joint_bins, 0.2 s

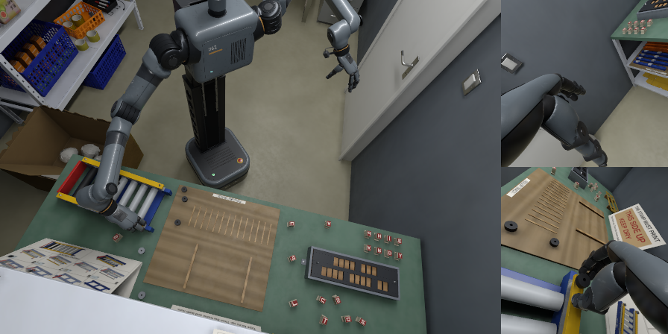R joints -1 49 25 75 74 -76 -55, 451 -614 107, -1 0 -100, 90 43 0, 35, tips 17 22 124, 26 73 125, 6 74 125, -13 40 67. L joints 88 138 -97 128 -101 50 -139, 400 444 323, 0 0 -100, -90 -43 0, 96, tips 17 13 122, 29 -106 123, 6 -107 125, -18 -107 121. Torso joints 799. Base. Camera 855 -436 1178, -31 30 -90, 54 84 9

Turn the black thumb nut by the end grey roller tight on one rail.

140 134 125 107 130 127 117 84 128 128 128 128 128 128 128 126 128 128 128 128 128 127 128 127 128 128 128 255 128 128 128 128 128 128 128 128 128 128 128 128 128 128 128 128
